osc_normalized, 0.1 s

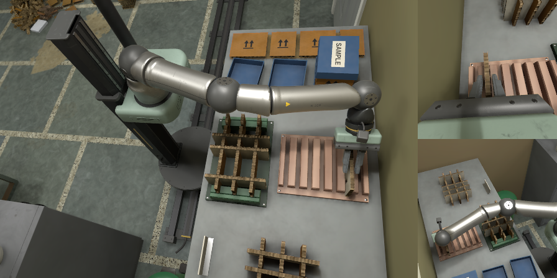R 743 -263 931, 0 -62 -78, -100 -1 0, 21. Camera 557 -599 1797, -26 41 -88, 96 17 -21

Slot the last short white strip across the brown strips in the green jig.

[0.000, 0.000, 0.000, 0.000, 0.000, 0.000, 0.82]
